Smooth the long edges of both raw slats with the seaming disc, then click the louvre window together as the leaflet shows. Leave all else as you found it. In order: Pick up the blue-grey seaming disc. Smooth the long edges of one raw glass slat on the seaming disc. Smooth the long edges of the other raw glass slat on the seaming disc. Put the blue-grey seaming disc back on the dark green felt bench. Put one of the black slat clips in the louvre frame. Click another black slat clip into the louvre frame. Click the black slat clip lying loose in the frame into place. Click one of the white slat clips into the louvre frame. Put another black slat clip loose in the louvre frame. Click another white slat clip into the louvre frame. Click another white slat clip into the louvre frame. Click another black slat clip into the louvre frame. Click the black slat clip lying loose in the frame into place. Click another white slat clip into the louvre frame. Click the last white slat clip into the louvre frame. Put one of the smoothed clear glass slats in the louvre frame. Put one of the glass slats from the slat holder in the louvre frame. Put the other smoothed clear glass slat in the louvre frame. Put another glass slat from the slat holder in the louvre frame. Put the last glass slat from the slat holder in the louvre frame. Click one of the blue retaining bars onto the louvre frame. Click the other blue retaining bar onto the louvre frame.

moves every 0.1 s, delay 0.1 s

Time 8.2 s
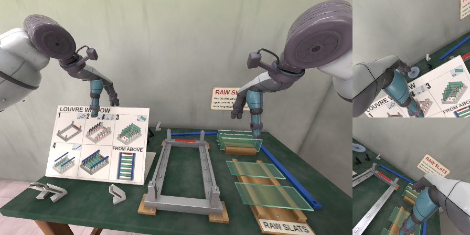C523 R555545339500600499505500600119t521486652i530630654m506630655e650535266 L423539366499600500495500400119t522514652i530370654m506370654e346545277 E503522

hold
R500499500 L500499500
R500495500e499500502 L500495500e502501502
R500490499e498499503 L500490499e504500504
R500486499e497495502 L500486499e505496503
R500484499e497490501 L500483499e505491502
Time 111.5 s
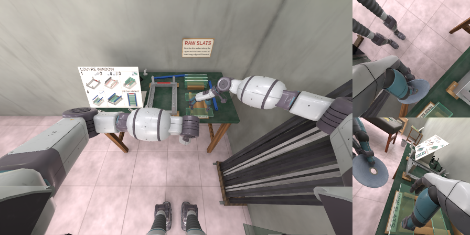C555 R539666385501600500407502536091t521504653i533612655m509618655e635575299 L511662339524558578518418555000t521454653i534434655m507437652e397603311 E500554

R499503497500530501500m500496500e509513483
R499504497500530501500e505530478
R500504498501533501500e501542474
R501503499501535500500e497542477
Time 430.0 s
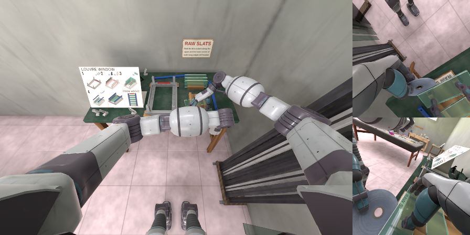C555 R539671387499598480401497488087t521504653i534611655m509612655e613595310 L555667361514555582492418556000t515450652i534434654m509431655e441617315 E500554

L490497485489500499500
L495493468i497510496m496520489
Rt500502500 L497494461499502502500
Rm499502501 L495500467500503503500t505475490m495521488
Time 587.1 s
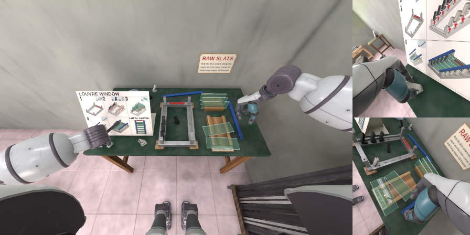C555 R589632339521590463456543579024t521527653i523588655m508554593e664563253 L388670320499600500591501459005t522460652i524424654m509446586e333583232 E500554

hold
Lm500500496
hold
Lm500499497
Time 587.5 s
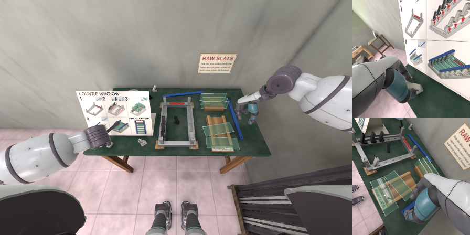C555 R589632339521590463456543579024t521527653i523588655m508554593e664563253 L388670320499600500591501459005t522460652i524424654m509446582e333583232 E500554

hold
hold
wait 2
L496482501500506500500
L492463502500512500500
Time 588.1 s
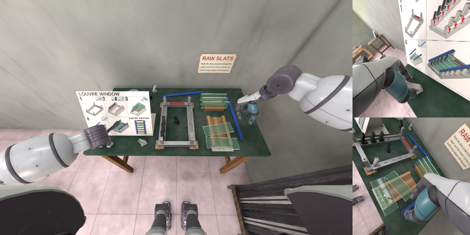C555 R589632339521590463456543579024t521527653i523588655m508554593e664563253 L388670320499600500591501458005t522460652i524424654m509445579e332581232 E500554

L489454504500517500500
L489458504500519500500
L493461505500520499500
L501463507500520499500
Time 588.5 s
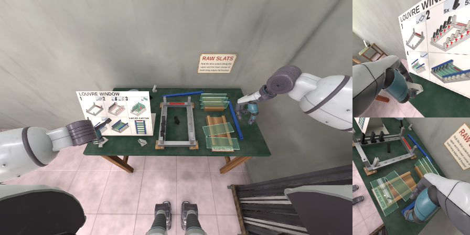C555 R589632339521590463456543579024t521527653i523588655m508554593e664563254 L384654321498600500580501440005t522460652i524424654m509445579e327563229 E500554

L516470509500520499500
L529480510500519499500
L537490510500519499500
L539496510500520500500
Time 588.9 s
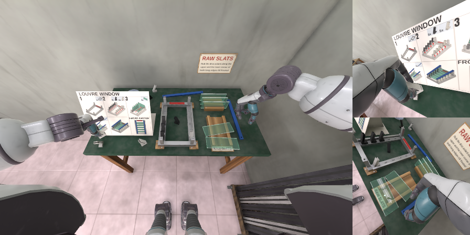C555 R589632339521590463456543579024t521527653i523588655m508554593e664563254 L391642325499600500558501419005t522460652i524424654m509445579e325553229 E500554

L541499509500520500500
L542500508500520499500e505528510
L541500508500519499500e506526512
L541500508500519499500
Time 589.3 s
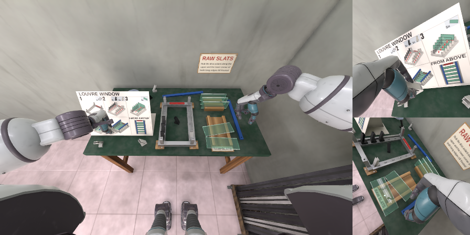C555 R589632339521590463456543579024t521527653i523588655m508554593e664563253 L407641329499600500533500406005t522460652i524424654m509445579e328565233 E500554

L541500508500520499500
L541501508500520499500
L540500509501519499500
L541500509500519499500
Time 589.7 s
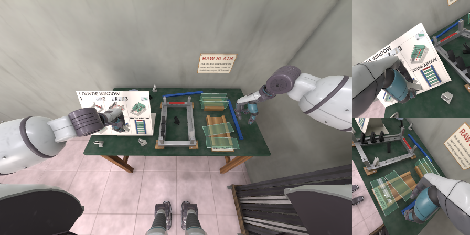C555 R589632339521590463456543579024t521527653i523588655m508554593e664564254 L422641332499600500509500400005t522460652i524424654m509445579e331575238 E500554

L540500508500519500500
L541500508500520500500
L541500508500520499500
L541500508500519499500
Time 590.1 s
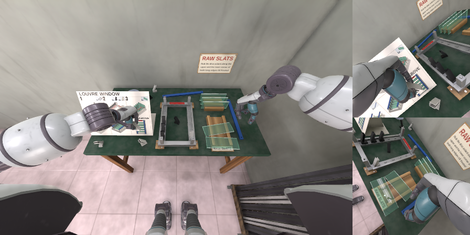C555 R589632339521590463456543579024t521527653i523588655m508554593e664564254 L439641336498600500482500402005t522460652i524424654m509445579e337587247 E500554

L540500508500519499500
L540500509500519499500e518516529
L541500509500519499500
L541500508500520499500
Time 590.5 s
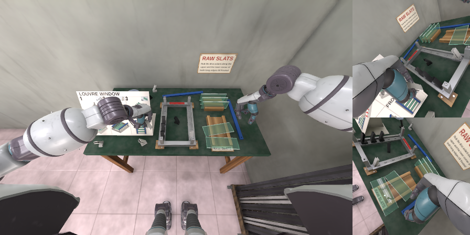C555 R589632339521590463456543579024t521527653i523588655m508554593e664564254 L455642339499600500456499410005t522460652i524424654m509445579e344595258 E500554

L541500508500520499500
R500500500 L540500508500519500500
L540502507500519500500
L540503507500519499500
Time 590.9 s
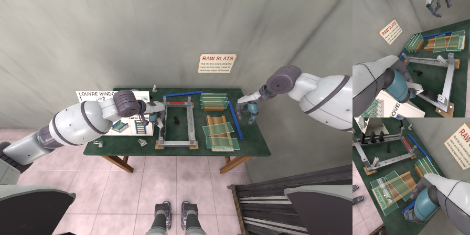C555 R589632339521590463456543579024t521527653i523588655m508554593e664564254 L474642343498600500430499428005t522460652i524424654m509445579e357602274 E500554

L541506506500519499500
L540507506500519499500
L540509504500520499500
L540510504500520499500
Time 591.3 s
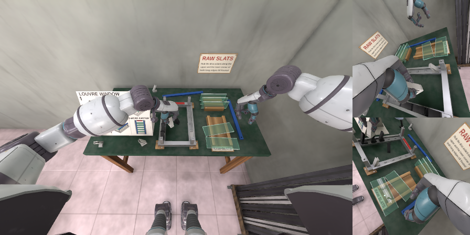C555 R589632339521590463456543579024t521527653i523588655m508554593e664563254 L491644346499600500413499450005t522460652i524424654m509445579e368606286 E500554

L540512503500519500500
L539513503500519500500
L539514503500519500500
L537516503500519499500
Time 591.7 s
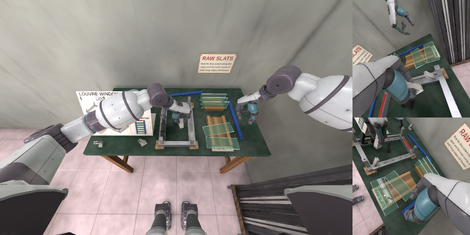C555 R589632339521590463456543579024t521527653i523588655m508554593e664564254 L507649347499600500403499476005t522460652i524424654m509445579e382609297 E500554

L533524502500517499500
L526529502500514500500e527506513
L515522501500509500500
L505507501
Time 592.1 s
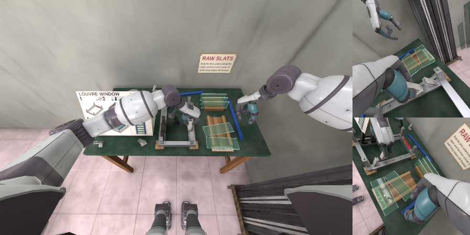C555 R589632339521590462456543579024t521527653i523588655m508554593e664564253 L519658348499600500400499497005t522460652i524424654m509445579e392611302 E500554

L500500500
hold
L500501500500499499500
L499506501500498496500
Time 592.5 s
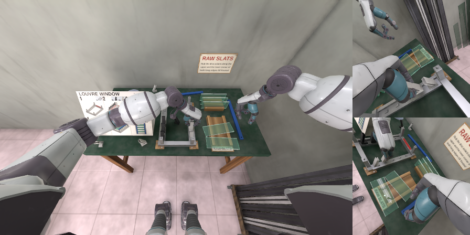C555 R589632339521590463456543579024t521527653i523588655m508554593e664563254 L520660348499600501400499500005t522460652i524424654m509445579e393612303 E500554

L497512501500497493500
L496514500
L498511500
L500509500501500499500
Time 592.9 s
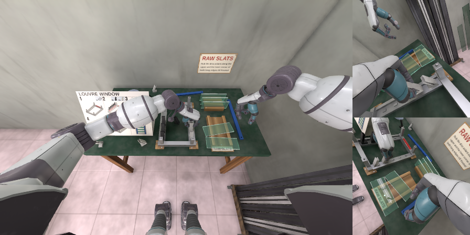C555 R589632339521590463456543579024t521527653i523588655m508554593e664563253 L520664349506600501400506498005t522460652i524424654m509445579e391615298 E500554

L501509500
Lt503482495m500499499
hold
hold
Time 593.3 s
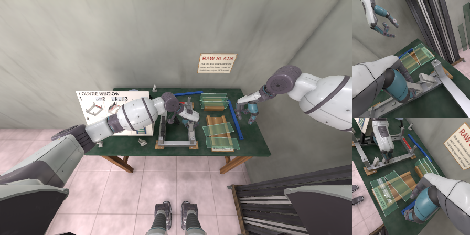C555 R589632339521590463456543579024t521527653i523588655m508554593e664563253 L520666349506600501400506498006t521460652i524424654m509444579e391616297 E500554

L499504500
L500507500
L500509500
L500510499
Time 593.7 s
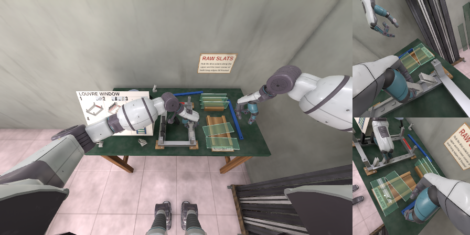C555 R589632339521590463456543579024t521527653i523588655m508554593e664564254 L520667349507600502400507498006t522460652i524425654m509444579e391616297 E500554

L499510499
hold
L499504500
L499501500
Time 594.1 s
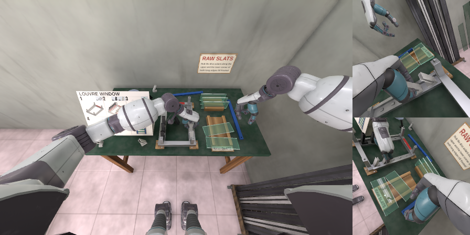C555 R589632339521590463456543579024t521527653i523588655m508554593e664564254 L520668349507600501400507497006t522460652i524425654m509444579e391616297 E500554

L500498500
L500496500
L499496500
hold
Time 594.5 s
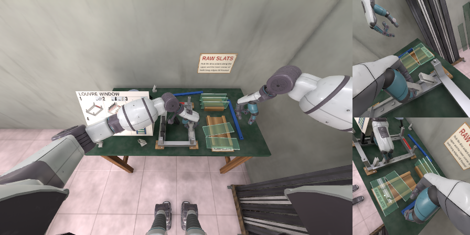C555 R589632339521590463456543579024t521527653i523588655m508554593e664563253 L520667348506600501400506498006t522461653i524425654m509444579e391616297 E500554

hold
L500497500
hold
Lt502486496i502515495
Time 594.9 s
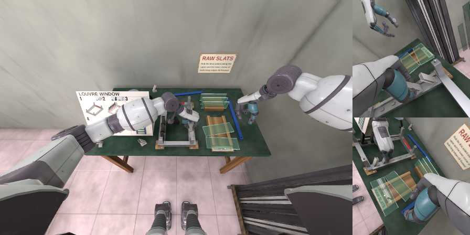C555 R589632339521590463456543579024t521527653i523588655m508554593e664563253 L520666349506600501400506498006t522461653i524425654m509444579e391616297 E500554

L500499500t501495499i501505499
L500500500t499500500i500499500
Lt500501500
L499497499i500499500
L498481499t500500499
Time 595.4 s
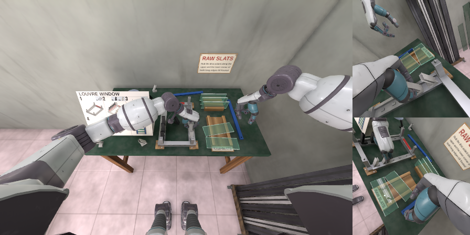C555 R589632339521590463456543579024t521527653i523588655m508554593e664563254 L520666349506600501400507498009t522463653i524422655m509444579e391616297 E500554

L494465498500501501500
L479464496500505502500t500504500i499497499m500500501
L461477490499510504500t500506501i499494500m500500502
L449489488499513505500t500506501i499494500m500502508
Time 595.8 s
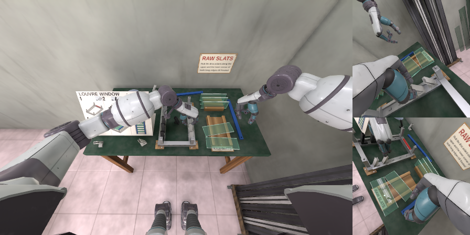C555 R589632339521590463456543579024t521527653i523588655m508554593e663564254 L511654347504600502400504504014t522466653i523419654m509444579e384609298 E500554

L446493486500515506500m500503510
L445497486500515506500i500498500m500503507
L445497486500515506500m500501504
L445498487500515506500m500500503e469477487
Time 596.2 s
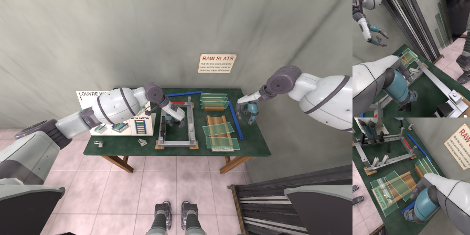C555 R589632339521590463456543579024t521527653i523588655m508554593e664563253 L492652342498600503402497522017t522469653i523415655m509447589e374603294 E500554

L445498486500515506500e470476486
L444499486501515506500m500499502
L444500485501516506500
L444501486501515506500m500499502
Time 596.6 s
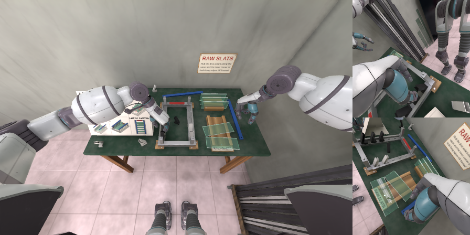C555 R589632339521590463456543579024t521527653i523588655m508554593e664564254 L467651335490599507411488544018t522469653i523415655m509447592e358592285 E500554

L445501486502515506500
L445501485502515506500
L444501485502515506500
L444502485503515506500
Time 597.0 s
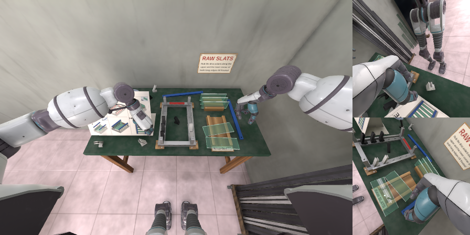C555 R589632339521590463456543579024t521527653i523588655m508554593e664563254 L444650330485598513423480561018t522469653i523415655m509446593e347584275 E500554

L444502485503515505500e475474472
L444502484503515505500
L443502485503515505500
L444505485503515504500
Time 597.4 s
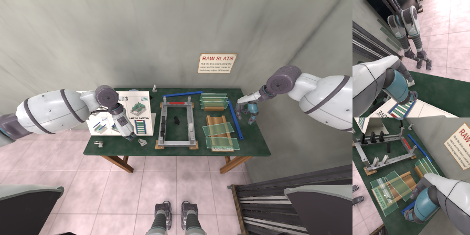C555 R589632339521590463456543579024t521527653i523588655m508554593e664563253 L422651324483596522439472574018t522469653i523415655m509446593e337574262 E500554

L444506485504515504500
L444506485505515504500
L444506485505514504500
L444507485504514503500
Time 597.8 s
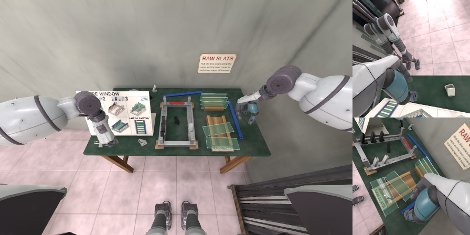C555 R589632339521590463456543579024t521527653i523588655m508554593e664563253 L399653318484594531457465583018t522469653i523415655m509446593e329562246 E500554

L445509486504514503500
L449515491505514503500
L456520496505512502500
L473515499502507501500
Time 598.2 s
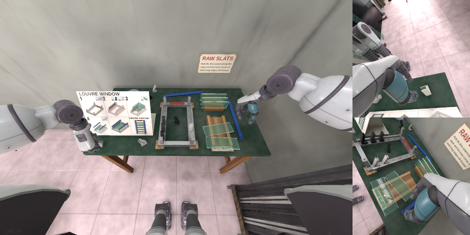C555 R589632339521590463456543579024t521527653i523588655m508554593e664564254 L378659314489591540475458587018t522469653i523415655m509446593e326553234 E500554

L489506500
hold
hold
hold
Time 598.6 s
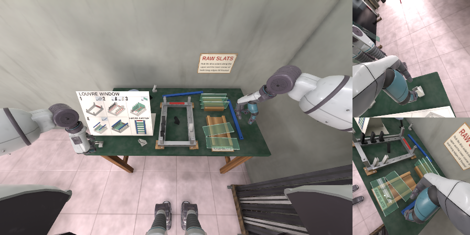C555 R589632339521590463456543579024t521527653i523588655m508554593e664564253 L375660314489591540477458588018t522469653i523415655m509446593e326552233 E500554

hold
L498510505501503500500
L496520511501505501500
L496526514500504501500
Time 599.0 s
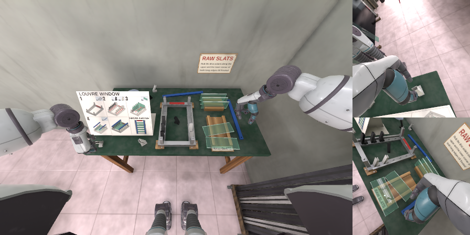C555 R589632339521590463456543579024t521527653i523588655m508554593e664564254 L375664316490591541480457588018t522469653i523415655m509446593e326554235 E500554

L497523512500502500500
L498514507
hold
hold
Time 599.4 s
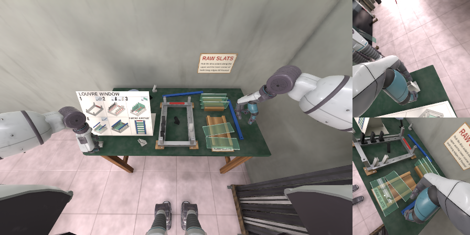C555 R589632339521590463456543579024t521527653i523588655m508554593e664563253 L374670319491591541481458589018t522469653i523415655m509446593e327559238 E500554

hold
Lt500498500i500501500
Lt499494500i500504500
hold
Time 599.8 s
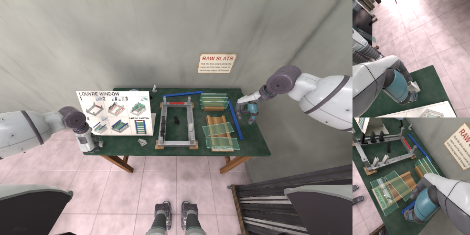C555 R589632339521590463456543579024t521527653i523588655m508554593e664564253 L374670319491591541481458589015t522467653i523416655m509446593e327559238 E500554

Lt500495500i501504500
Lt500495500i500504500
Lt500495500i500504500
Lt500495500i500504500
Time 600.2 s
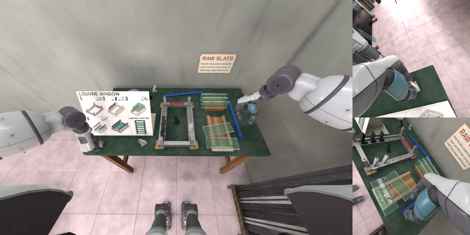C555 R589632339521590463456543579024t521527653i523588655m508554593e664564254 L374670319491591541481457589007t521461653i523420655m509446593e327559238 E500554

Lt500495500i501504500
Lt500495500i501504500
Lt500495500i500504500
Lt500500499i500504500
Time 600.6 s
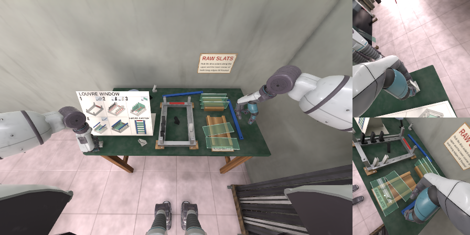C555 R589632339521590463456543579024t521527653i523588655m508554593e664564254 L374670319491591541481457589000t521456654i524425655m509446593e327559238 E500554

Lt501492497i501506498m500500499
Lt501484494i502513495m500500496
Lt502478492i503519492
Li503519493m500500496
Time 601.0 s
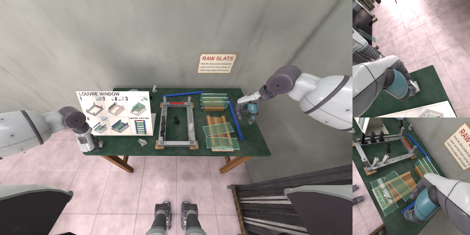C555 R589632339521590463456543579024t521527653i523588655m508554593e664564254 L374670319491591541481458589000t521454653i524427654m509446591e327559238 E500554

Lt503480493m500500496
Lm500500496
Lm500500496
hold
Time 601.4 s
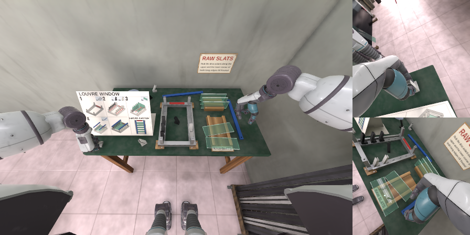C555 R589632339521590463456543579024t521527653i523588655m508554593e664564254 L374670319491591541481457589000t520454653i524427654m509446585e327559238 E500554

Lt504480493m500500496
hold
Lm500500496
hold
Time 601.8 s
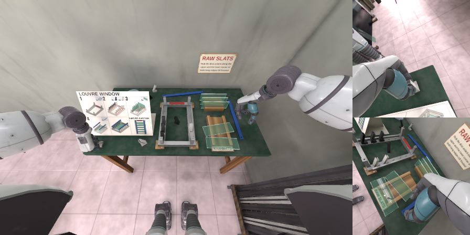C555 R589632339521590463456543579024t521527653i523588655m508554593e664564254 L374670319491591541481458589000t521454653i524427654m509446581e327559238 E500554

Lm500499498
hold
hold
L506481502500494500500
L512462503500488500500
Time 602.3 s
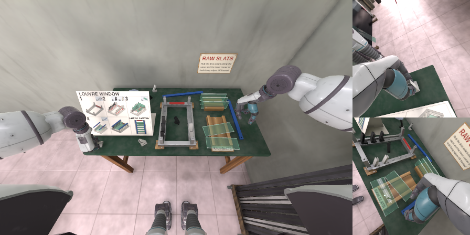C555 R589632339521590463456543579024t521527653i523588655m508554593e664564254 L374670319490591541481458589000t521454653i524427654m509445579e327559238 E500554

L517453505500483500500
L519458505500481500500
L521461506500479500500
L521461507500479500500
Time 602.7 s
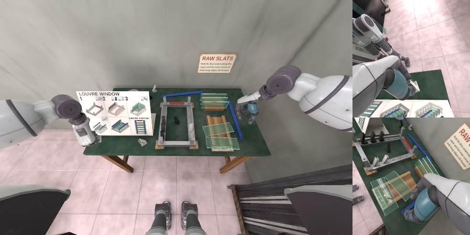C555 R589632339521590463456543579024t521527653i523588655m508554593e664564254 L381650321479590538457457579000t521454653i524427654m509445579e326555238 E500554

L522462508500480499500e501496509
L525464508500480499500
L529468509500480499500
L533473510500480500500
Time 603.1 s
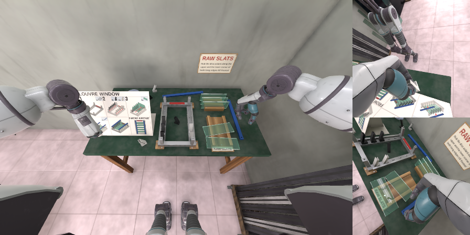C555 R589632339521590463456543579024t521527653i523588655m508554593e664563253 L390637323470590532439457566000t521454653i524427654m509445579e327554240 E500554

L537480512499480500500
L541487513500480499500
L543494514500480499500
L543498514500480500500
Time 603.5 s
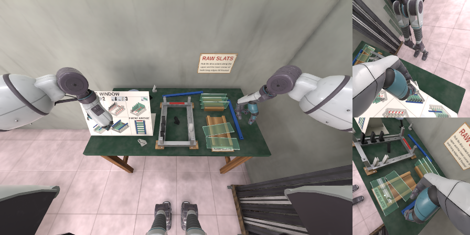C555 R589632339521590463456543579024t521527653i523588655m508554593e664563253 L407629329462590521421457543000t521454653i524427654m509445579e331562254 E500554

L543499514500480500500e516518534
L543499514501480499500
L543500514501480499500
L543502513500480499500
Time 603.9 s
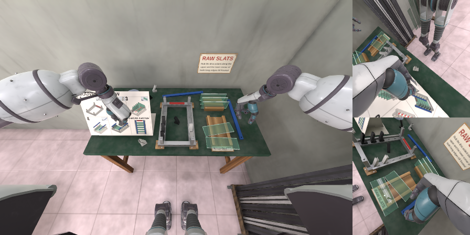C555 R589632340521590463456543579024t521527653i523588655m508554593e664564254 L422629334458590511413457522000t521454653i524427654m509445579e336568265 E500554

L543500514500480500500
L542500514501480500500
L542500514501480500500
L542500513501480499500
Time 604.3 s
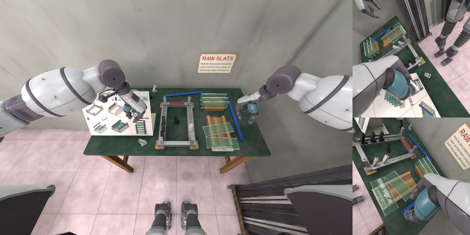C555 R589632339521590463456543579024t521527653i523588655m508554593e664564254 L439629339456590498410456496000t521454653i524427654m509445579e346576279 E500554

L543500514501480499500t505481493m500499500e526512529
L542501514501480499500
L542500514501480500500
L541501513501480500500
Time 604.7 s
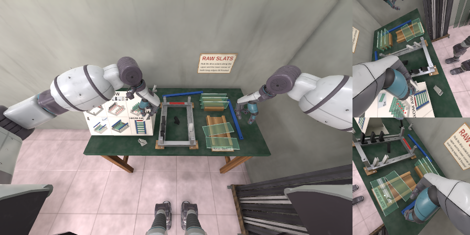C555 R589632340521590463456543579024t521527653i523588655m508554593e664564254 L457629345459590486415457470000t521454653i524427654m509444579e357581292 E500554

L542500513501480500500
L542500513501481499500
L541500514501481499500
L541500514501480500500
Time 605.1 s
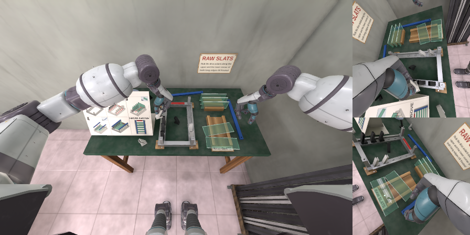C555 R589632339521590463456543579024t521527653i523588655m508554593e664564254 L476629351466590474428457445000t521454653i524427654m509444579e373588305 E500554

L541501513501480500500
L541502513501480500500e535507521
L540505513501480500500
L539509513501480500500
